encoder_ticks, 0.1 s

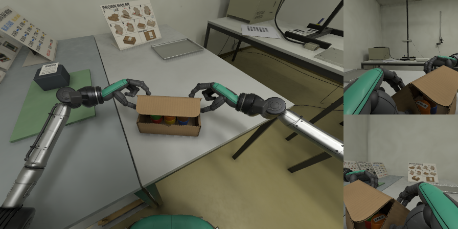R joints 38 60 -36 113 114 -24 -17, 533 -90 848, 7 78 -62, 80 33 50, 44, tips 15 17 125, 24 76 126, 7 76 125, -10 40 66, -21 39 59. L joints 31 31 -8 102 97 -60 -20, 549 105 847, -5 -78 -62, -74 45 -50, 44, tips 16 -17 124, 24 -76 125, 7 -76 126, -10 -40 66, -22 -39 59. Torso joints 141. Base. Head 0 34. Camera 201 0 1172, 65 0 -76, 0 -100 0
2486,2730,1640,3339,3348,1780,1854,44,15,17,125,24,76,126,7,76,125,-10,40,66,-21,39,59,2401,2400,1958,3203,3156,1361,1820,44,16,-17,124,24,-76,125,7,-76,126,-10,-40,66,-22,-39,59,141,0,0,2048,2047,2440

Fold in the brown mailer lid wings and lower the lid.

2465,2688,1676,3290,3398,1683,1718,42,16,18,125,23,75,126,7,75,125,-10,40,65,-21,39,59,2426,2404,1942,3151,3199,1304,1716,43,17,-18,124,24,-76,125,6,-75,125,-10,-40,66,-21,-39,59,142,0,0,2048,2046,2440
